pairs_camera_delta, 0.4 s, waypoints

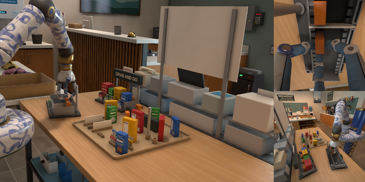R -359 39 1446, -4 97 22, -99 -7 16, 20, tips 0 -18 145, 17 10 146, -14 8 145. Base. Camera 491, 5 -97 -25

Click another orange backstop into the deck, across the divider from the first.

position x=+5 y=-38 z=-12 rotation rx=+0.0 ry=+0.5 rz=+0.1 grip=-1 thumb thumb_x=+0 thumb_y=+0 thumb_z=+0 index index_x=+0 index_y=+0 index_z=-1 middle middle_x=+1 middle_y=-1 middle_z=+0
